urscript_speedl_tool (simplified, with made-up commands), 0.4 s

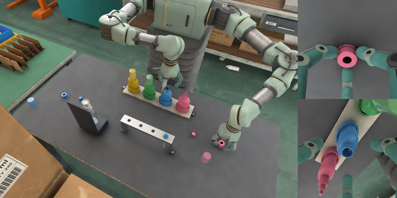R 102 706 646, 0 100 0, 40 0 92, 79, tips 0 -48 147, 40 23 147, -40 24 147. L 361 843 401, 0 100 0, -100 0 -5, 33, tips 0 24 146, 21 -12 145, -21 -12 145. Base. Camera 861, 1 79 62, 100 -1 0

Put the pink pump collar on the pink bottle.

right: speedl(in_tool([0.131, -0.078, -0.110, 0.00, 0.00, -0.01]), a=5)
right: rq_move(93)
right: set_thumb([0.000, 0.000, 0.000])
right: set_index([0.000, 0.000, 0.000])
right: set_middle([0.000, 0.000, 0.000])
left: speedl(in_tool([-0.003, 0.001, -0.026, 0.00, 0.00, -0.05]), a=5)
left: rq_move(233)
left: set_thumb([0.000, -0.005, 0.001])
left: set_index([-0.005, 0.003, 0.000])
left: set_middle([0.005, 0.003, 0.000])
set_base([0.000, 0.000, 0.000])
